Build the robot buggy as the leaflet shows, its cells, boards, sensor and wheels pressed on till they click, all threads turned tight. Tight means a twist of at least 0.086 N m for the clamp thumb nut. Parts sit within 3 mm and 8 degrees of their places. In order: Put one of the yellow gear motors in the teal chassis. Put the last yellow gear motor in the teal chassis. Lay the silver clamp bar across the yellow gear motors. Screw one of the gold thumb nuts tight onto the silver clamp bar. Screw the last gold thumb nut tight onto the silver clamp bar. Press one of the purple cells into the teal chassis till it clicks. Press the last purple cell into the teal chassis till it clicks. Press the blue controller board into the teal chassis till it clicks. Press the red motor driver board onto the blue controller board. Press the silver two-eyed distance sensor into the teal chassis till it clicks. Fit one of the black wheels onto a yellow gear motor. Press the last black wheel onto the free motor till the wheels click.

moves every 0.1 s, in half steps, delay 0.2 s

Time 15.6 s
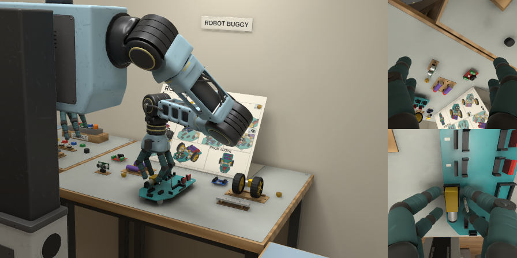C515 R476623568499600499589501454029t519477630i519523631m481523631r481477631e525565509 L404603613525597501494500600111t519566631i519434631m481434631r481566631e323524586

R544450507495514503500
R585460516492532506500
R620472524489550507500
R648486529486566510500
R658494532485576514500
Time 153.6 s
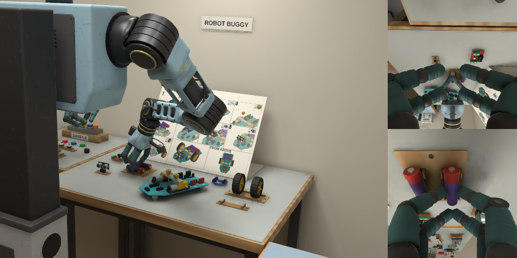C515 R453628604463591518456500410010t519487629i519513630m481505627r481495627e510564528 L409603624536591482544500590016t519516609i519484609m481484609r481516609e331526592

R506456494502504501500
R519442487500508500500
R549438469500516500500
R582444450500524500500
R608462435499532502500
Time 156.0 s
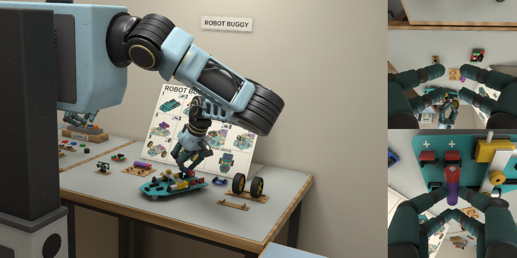C515 R498617577475591533420500440009t518488629i519513630m481505627r481495627e539553489 L409603624536591482544500590016t519516609i519484609m481484609r481516609e331526592

R499510497505498504500
R499516497
R499516497t500523488i500462473
R498516499502500501500
R498516499
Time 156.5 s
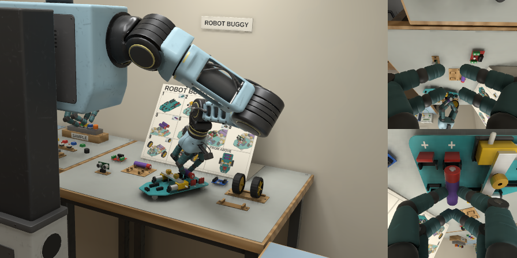C515 R498619577474590534420500439009t518488629i519513630m481505627r481495627e539553488 L409603624536591482544500590016t519516609i519484609m481484609r481516609e331526592

R499516497
R499516497
R499518497
R499520497
R499524497
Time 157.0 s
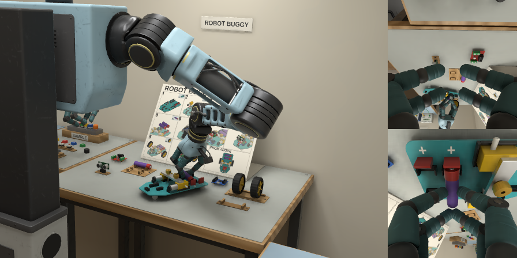C515 R498622577474590535420500440009t518488629i519513630m481505627r481495627e538554488 L409603624536591482544500590016t519516609i519484609m481484609r481516609e331526592

R498526499t501524487i500462474
hold
hold
hold
hold
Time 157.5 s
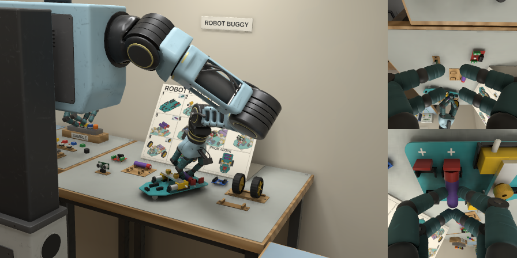C515 R498622577474590535420501440009t518488629i519513630m481505627r481495627e538555489 L409603624536591482544500590016t519516609i519484609m481484609r481516609e331526593

R499514496
hold
R501510496t500513494i500479489m500485491r500515491
R501502496t500501500i500501500m500499500r500499500
R499500496t500498500i500502500m500502500r500498500
R499498496t500496500i500503500m500504500r500496500
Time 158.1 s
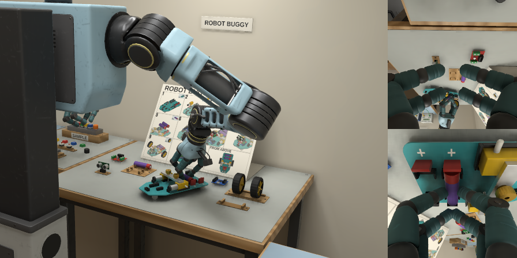C515 R498624578474590534420500439010t518488628i519514630m481505627r481495627e537555489 L409603624536591482544500590016t519516609i519484609m481484609r481516609e331526593

Rt500492501i500506500m500511501r500491501
Rt501490502i500508501m500513503r500488503
R499494497m500512503r500488503
R499484497t500497502i500506501m500509503r500491503
R496468501t500500501i500505501
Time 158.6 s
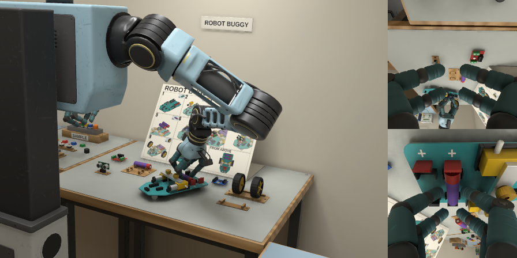C515 R498623577474590535420500439026t518478630i519521630m481516629r481484629e538555489 L409603624536591482544500590016t519516609i519484609m481484609r481516609e331526592

R491452508500496500500i500502500r500497501
R474446523500492500500i500499500m500502500r500498500
R448450547500484500500
R425460567500478500500r500499500
R410474581499472497500
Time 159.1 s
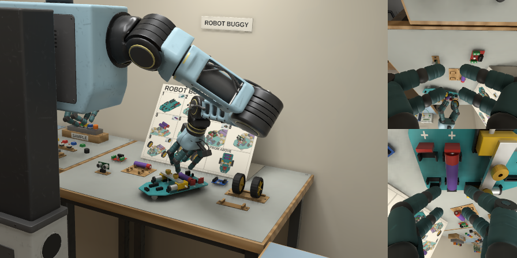C515 R495616580473590534422500438032t519477631i519525631m481523631r481477631e538554490 L409603624536591482544500590016t519516609i519484609m481484609r481516609e331526592

R405486586499470497500
R402492587501468498500
R403496585501466498500
R403500585501468498500
R408510582501470498500
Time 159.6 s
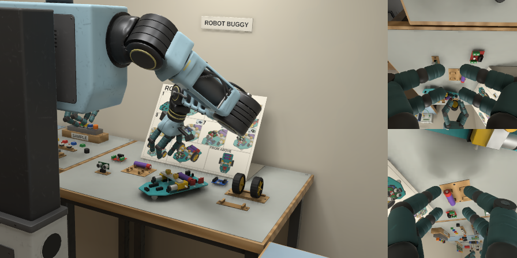C515 R477612597467591527436500423030t519477631i519524631m481523631r481477631e530559511 L409603624536591482544500590016t519516609i519484609m481484609r481516609e331526592

R414524574501474498500
R434536559501480498500
R457546537503486499500
R478542518502492501500
R492528506502496501500
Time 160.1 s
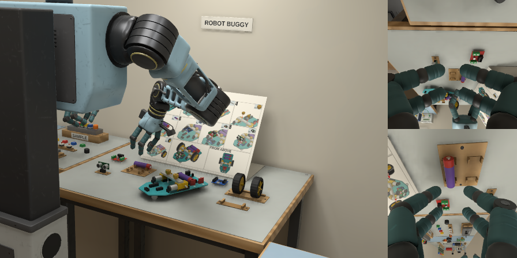C515 R459616613464591519453499412030t519477631i519524631m481523631r481477631e513559532 L409603624536591482544500590016t519516609i519484609m481484609r481516609e331526592

hold
hold
hold
hold
R503510497
R504522495
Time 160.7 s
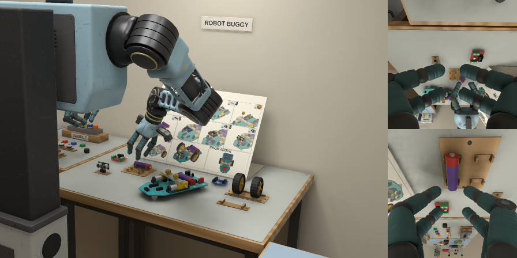C515 R457621615463591518455500411030t519477631i519524631m481523631r481477631e507560534 L409603624536591482544500590016t519516609i519484609m481484609r481516609e331526592

R504532495
R501534496
R501528496
R501522496
R503514497
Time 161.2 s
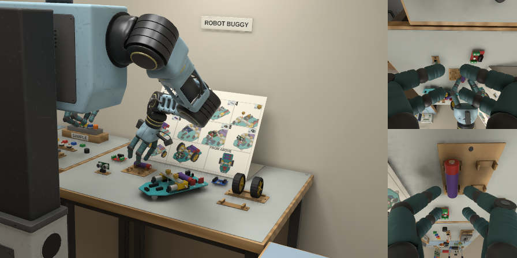C515 R457625614463591518455500411030t519477631i519524631m481523631r481477631e506561534 L409603624536591482544500590016t519516609i519484609m481484609r481516609e331526592

hold
hold
hold
hold
Rt500512500i500488500m500489500r500512500
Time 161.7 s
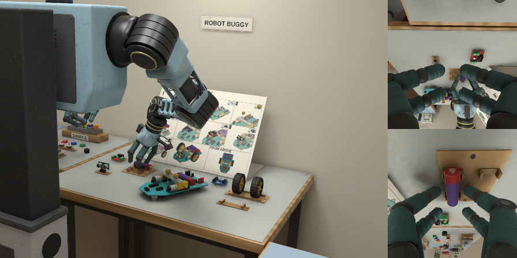C515 R458628614463591518455500411030t519477631i519524631m481523631r481477631e505562534 L409603624536591482544500590016t519516609i519484609m481484609r481516609e331526592

hold
Rt500506500i500494500m500494500r500506500
Rt500507497i500488496m500489496r500511496
Rt500517491i500473486m500476487r500524487
Rt500526484i500462474m500465476r500535476
R499492497t500526484i500461472r500529478
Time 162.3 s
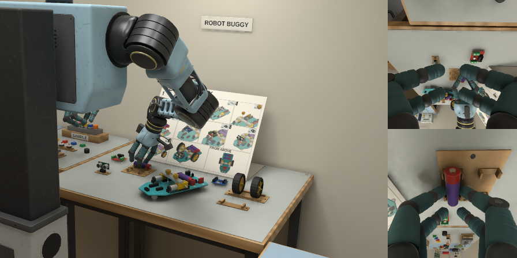C515 R458628614463591518455500411015t519485632i519517632m481515631r481486631e505562534 L409603624536591482544500590016t519516609i519484609m481484609r481516609e331526592

R499482497t500526485i500459471m500471479r500528479
R504466495500502500500m500472480
R509452492
R527444479500508500500
R552442460500516500500
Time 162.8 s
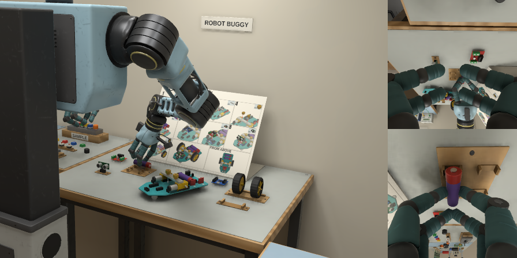C515 R458626614463591519455500411010t518488629i519515631m481505626r481495627e506561534 L409603624536591482544500590016t519516609i519484609m481484609r481516609e331526592

R578452443500522500500
R597468431500528500500
R603484425499532502500
R606494422499534502500
R606498422499534502500
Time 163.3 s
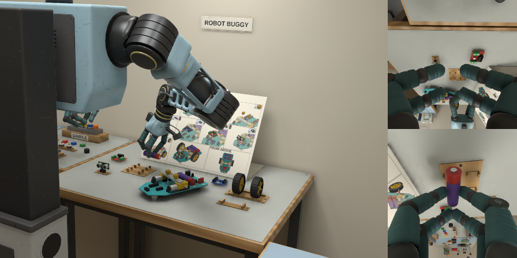C515 R469616607466591523445501417010t518488629i519515631m481505627r481495627e520560524 L409603624536591482544500590016t519516609i519484609m481484609r481516609e331526592

R606500422500532500500
R603502425498530499500
R597504429498526499500
R583510440498522499500
R567514454500516500500
